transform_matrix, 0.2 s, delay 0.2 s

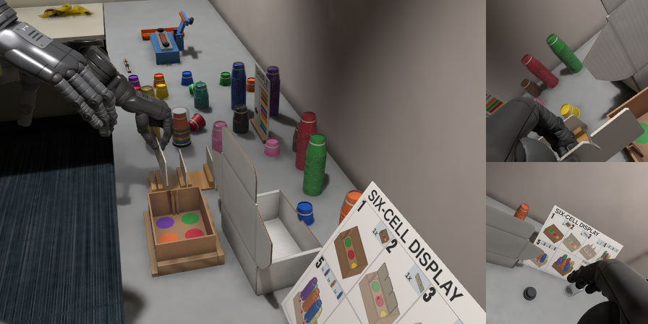R 464 -184 439, 0 0 -100, 100 0 0, 96, tips 15 -12 123, 21 106 124, 4 106 125, -13 107 122, -28 104 102. L 492 204 175, 6 4 -100, -95 -30 -7, 0, tips 15 -38 124, 23 -53 125, 6 -52 125, -10 -41 57, -22 -41 52. Base. Camera 729 -765 745, -3 84 -54, 100 4 0
right matrix: 0.000 1.000 0.002 0.464 1.000 0.000 -0.001 -0.184 -0.001 0.002 -1.000 0.439; gripper: 0.096; thumb: 0.015 -0.012 0.123; index: 0.021 0.106 0.124; middle: 0.004 0.106 0.125; ring: -0.013 0.107 0.122; little: -0.028 0.104 0.102
left matrix: 0.303 -0.951 0.056 0.492 -0.953 -0.301 0.039 0.204 -0.020 -0.065 -0.998 0.175; gripper: 0.000; thumb: 0.015 -0.038 0.124; index: 0.023 -0.053 0.125; middle: 0.006 -0.052 0.125; ring: -0.010 -0.041 0.057; little: -0.022 -0.041 0.052
base: 0.000 0.000 0.000

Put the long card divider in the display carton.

right matrix: 0.000 1.000 0.001 0.464 1.000 0.000 0.000 -0.186 0.000 0.001 -1.000 0.439
left matrix: 0.316 -0.948 0.046 0.541 -0.948 -0.313 0.060 0.106 -0.042 -0.062 -0.997 0.167; thumb: 0.015 -0.046 0.122; index: 0.022 -0.050 0.124; middle: 0.006 -0.047 0.124; ring: -0.010 -0.043 0.056; little: -0.021 -0.041 0.052
